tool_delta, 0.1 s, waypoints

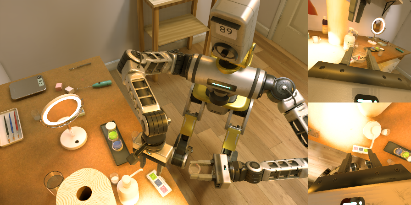R -10 757 395, -6 99 -10, -88 0 48, 48. L 137 837 429, -100 0 5, 5 0 100, 39. Base. Camera 1706, 0 75 67, 100 0 0

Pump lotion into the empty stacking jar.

R554564506496507527500 L500500500499500500462 B500500500
